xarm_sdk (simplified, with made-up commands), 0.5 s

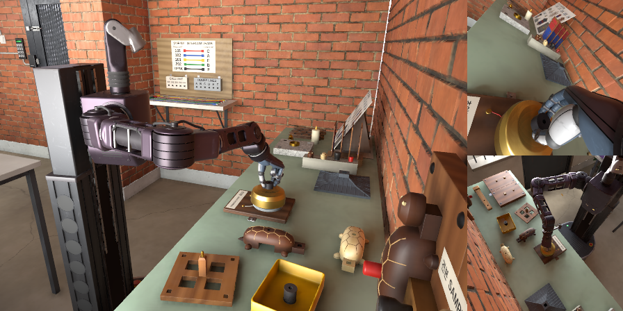R 531 -22 89, -1 0 -100, 75 66 -1, 22, tips 12 22 104, 20 56 105, 5 56 105, -9 36 47, -18 35 43. Base. Camera 572 -950 506, -15 93 -33, 99 17 1
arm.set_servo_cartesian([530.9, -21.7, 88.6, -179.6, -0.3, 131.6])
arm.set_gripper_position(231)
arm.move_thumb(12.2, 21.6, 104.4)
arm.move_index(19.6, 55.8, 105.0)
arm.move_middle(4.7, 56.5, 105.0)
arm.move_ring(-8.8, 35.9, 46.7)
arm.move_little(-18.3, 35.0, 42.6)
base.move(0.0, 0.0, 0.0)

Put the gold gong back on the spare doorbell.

arm.set_servo_cartesian([531.8, -20.9, 89.9, -179.9, -0.1, 81.4])
arm.set_gripper_position(75)
arm.move_thumb(13.6, 38.8, 99.2)
arm.move_index(18.5, 49.6, 103.2)
arm.move_middle(4.7, 49.3, 102.1)
arm.move_ring(-8.6, 35.8, 46.8)
arm.move_little(-17.7, 34.2, 43.1)
base.move(0.1, 0.0, 0.0)
